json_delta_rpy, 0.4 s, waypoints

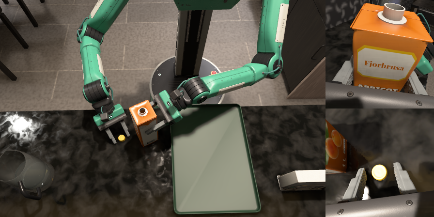R 627 -363 16, 53 31 -79, 49 -87 -1, 48. L 624 -258 144, 41 -86 -30, -90 -43 -1, 68. Camera 943 -196 867, -46 0 -89, 2 100 -1

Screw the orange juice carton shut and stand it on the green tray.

{"right": {"position": {"x": 0.6, "y": 0.0, "z": 1.1}, "grip": 0.44}, "left": {"position": {"x": -0.4, "y": 0.2, "z": -0.3}, "rotation": {"roll": 0.0, "pitch": 0.2, "yaw": -0.1}, "grip": 0.57}}
